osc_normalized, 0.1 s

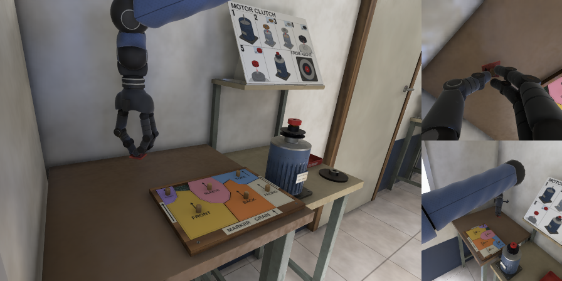R 953 -99 75, 1 0 -100, -89 -45 0, 1, tips 0 -12 177, 15 14 179, -15 8 177. Camera 383 280 337, 57 -75 -32, -78 -62 6

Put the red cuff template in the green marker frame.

[-0.142, -0.011, -0.001, -0.002, -0.004, 0.074, 1.00, 0.000, 0.000, 0.000, 0.000, -0.008, -0.007, 0.000, 0.000, 0.000]
